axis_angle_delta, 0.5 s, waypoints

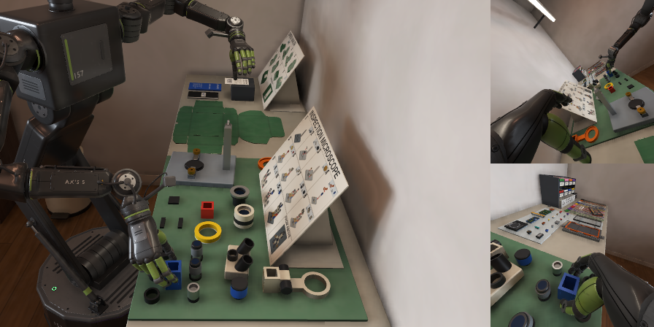R 580 -277 61, 39 25 -88, 54 -84 0, 52, tips 15 13 124, 24 80 125, 7 80 125, -10 40 66, -22 39 59. L 358 430 275, 32 -38 -87, -55 67 -50, 96, tips 15 12 123, 21 -106 124, 4 -106 125, -13 -107 122, -28 -104 102. Base. Camera 998 -788 778, -37 76 -54, 88 47 6

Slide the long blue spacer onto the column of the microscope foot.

right position: 0.0 0.0 0.0; rotation: -0.09 -0.89 -0.44 0.2; gripper: 1.9; thumb: 0.0 1.3 0.0; index: 0.0 -1.2 0.0; middle: 0.0 -1.2 0.0; ring: 0.0 0.0 0.0; little: 0.0 0.0 -0.1
left position: 0.0 0.0 0.0
